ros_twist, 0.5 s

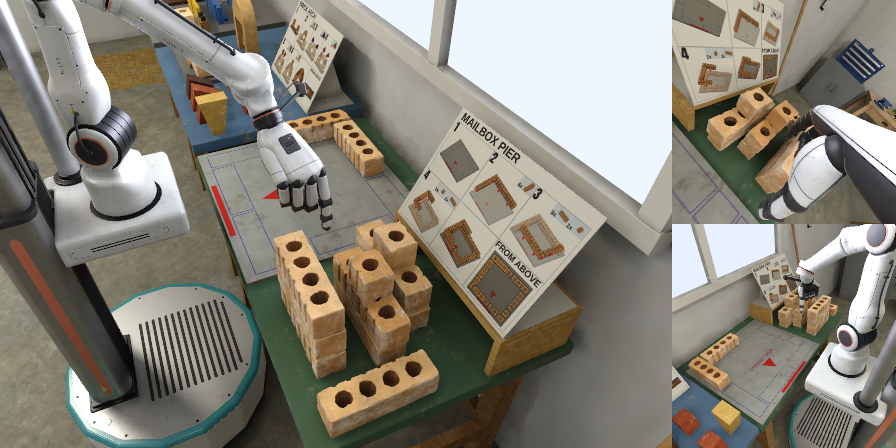R 432 -281 250, 0 2 -100, 27 -96 -2, 87, tips 21 -8 176, 22 140 178, 9 62 106, -14 57 94, -30 55 84. Base. Camera 167 -1084 961, 29 68 -67, 92 -40 -1

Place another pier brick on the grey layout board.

twist: {linear: {x: -0.083, y: -0.203, z: 0.019}, angular: {x: 0.00, y: 0.00, z: -0.41}}
gripper: {position: 0.087}
thumb: {thumb_x: 0.000, thumb_y: 0.000, thumb_z: 0.000}
index: {index_x: 0.000, index_y: 0.000, index_z: 0.000}
middle: {middle_x: 0.000, middle_y: 0.000, middle_z: 0.000}
ring: {ring_x: 0.000, ring_y: 0.000, ring_z: 0.000}
little: {little_x: 0.000, little_y: 0.000, little_z: 0.000}
cmd_vel: {linear: {x: 0.000, y: 0.000}, angular: {z: 0.000}}
